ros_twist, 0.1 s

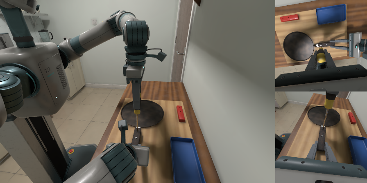R 473 -277 50, 19 68 -71, 96 -26 0, 29. L 498 -197 210, 0 0 -100, -26 -97 0, 29. Base. Camera 455 -623 505, 9 87 -49, 99 -12 -2

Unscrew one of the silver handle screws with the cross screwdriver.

right_twist: {linear: {x: 0.000, y: 0.000, z: 0.000}, angular: {x: 0.00, y: 0.00, z: 0.00}}
right_gripper: {position: 0.000}
left_twist: {linear: {x: 0.003, y: 0.012, z: 0.000}, angular: {x: 0.03, y: -0.03, z: 1.97}}
left_gripper: {position: 0.000}
cmd_vel: {linear: {x: 0.000, y: 0.000}, angular: {z: 0.00}}
